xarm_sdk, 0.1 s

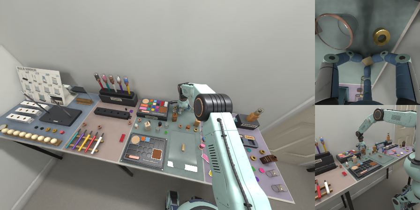R 638 119 3, 4 -12 -99, 94 -33 8, 27, tips 0 -22 132, 18 10 132, -19 11 133. Base. Camera 49 224 713, 65 12 -75, 18 -98 0
arm.set_servo_cartesian([637.8, 118.6, 3.3, 175.3, 5.8, 70.2])
arm.set_gripper_position(160)
arm.move_thumb(0.0, -22.0, 132.1)
arm.move_index(17.7, 9.5, 132.3)
arm.move_middle(-19.2, 10.8, 132.6)
base.move(0.0, 0.0, 0.0)

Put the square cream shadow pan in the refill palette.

arm.set_servo_cartesian([637.8, 118.6, 4.3, 175.3, 5.8, 70.2])
arm.set_gripper_position(72)
arm.move_thumb(0.0, -19.8, 130.6)
arm.move_index(13.9, 8.6, 130.4)
arm.move_middle(-14.6, 8.5, 130.3)
base.move(-0.2, -0.1, 0.0)
